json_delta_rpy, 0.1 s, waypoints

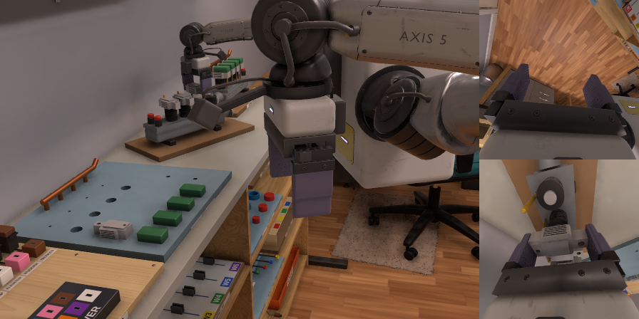R 308 -744 1069, 0 -1 -100, -54 84 0, 82. L 283 440 1239, 0 0 -100, 0 -100 0, 94. Base. Camera 417 943 1476, -13 -92 -37, -99 16 -5

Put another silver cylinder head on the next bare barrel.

{"right": {"position": {"x": 0.0, "y": -0.2, "z": -9.5}, "rotation": {"roll": 0.1, "pitch": -0.1, "yaw": 0.9}, "grip": 0.76}, "base": {"forward": 0.4, "left": 0.5, "turn_left": 0.0}}
